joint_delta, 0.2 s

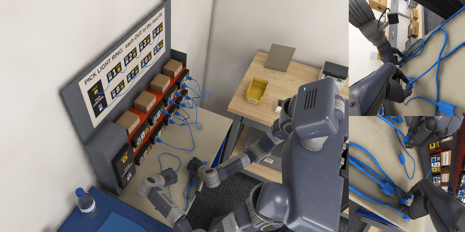R joints -8 16 -52 83 -36 -99 46, 409 -67 15, -3 -57 -82, 100 -6 0, 4, tips 16 33 124, 16 59 125, 7 45 62, -10 43 56, -22 42 51. L joints 34 46 -68 61 91 -78 -136, 514 71 45, 39 -41 -82, 72 69 0, 2, tips 12 -34 124, 16 -58 126, 7 -45 63, -10 -43 56, -22 -42 51. Torso joints 654. Base. Camera 194 637 1280, 30 -58 -76, -89 -46 1

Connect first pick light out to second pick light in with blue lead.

R500500500500500500499496t501514496i502485495m500500500r500500500l501499500 L500500500500500500500498t507466483i507533481m500500501r500500500l500500500 B500500500
